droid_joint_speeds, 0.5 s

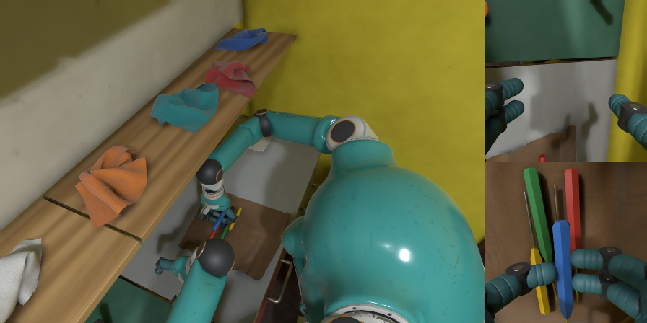R joints 71 49 -54 116 74 -99 87, 409 -125 858, 0 1 -100, 98 -19 0, 10, tips 0 -15 129, 12 12 130, -12 12 130. L joints 78 55 -57 139 -131 102 80, 437 123 951, 57 0 -82, 80 -20 56, 79, tips 0 49 145, 12 -47 147, -12 -48 147. Torso joints 451. Base. Camera 155 351 1659, 22 -67 -71, -97 -24 -7

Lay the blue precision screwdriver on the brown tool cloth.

[0.07, -0.20, -0.06, -0.10, -0.05, -0.03, 0.10, 1.00, 0.000, 0.002, -0.001, 0.000, 0.000, 0.000, 0.000, 0.000, 0.000, 0.00, 0.00, 0.00, 0.00, 0.00, 0.00, 0.00, 0.37, 0.000, 0.000, 0.000, 0.000, 0.000, 0.000, 0.000, 0.000, 0.000, 0.000, 0.000, 0.000, 0.000]
